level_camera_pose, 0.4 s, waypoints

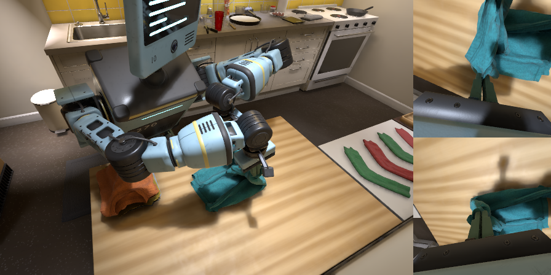R 177 525 412, 23 97 13, -86 26 -44, 3. L 108 527 549, 26 96 6, -85 26 -45, 5. Base. Camera 648, 3 68 73, 100 -4 0
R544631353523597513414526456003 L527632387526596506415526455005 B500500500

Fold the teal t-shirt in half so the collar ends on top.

R541632351524596513415528456000 L524633386528596507415528455000
